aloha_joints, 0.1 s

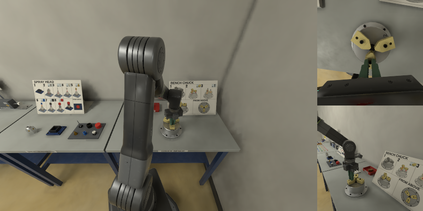R joints 41 32 96 0 51 148, 351 -334 973, 0 0 -100, -16 -99 0, 8. Torso joints 489. Base. Camera -90 -36 1543, 72 -32 -62, -40 -92 0
[0.709, 0.559, 1.682, 0.006, 0.898, 2.585, 0.07, 0.489, 0.000, 0.000, 0.000]

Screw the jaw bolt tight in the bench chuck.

[0.713, 0.560, 1.682, 0.008, 0.898, 2.607, 0.21, 0.489, 0.000, 0.000, 0.000]
